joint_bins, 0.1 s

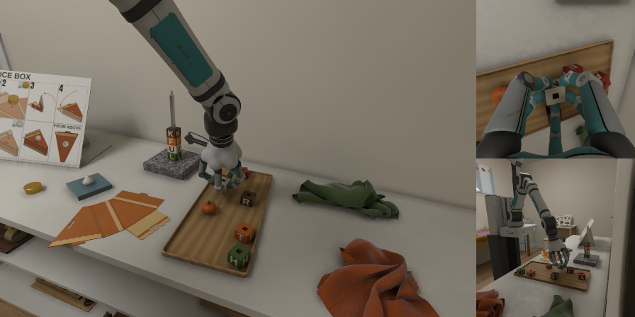R joints 32 41 97 20 31 17, 610 -292 53, 29 3 -96, 40 -91 9, 32, tips 0 -22 146, 23 -8 146, 13 20 146, -16 21 147, -25 -8 146. Torso joints 619. Base. Camera 34 -447 431, 87 17 -45, 23 -97 7

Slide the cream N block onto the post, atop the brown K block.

127 120 131 125 130 132 28 128 128 128 128 128 128 129 129 129 128 129 128 128 128 128 128 128 128 128
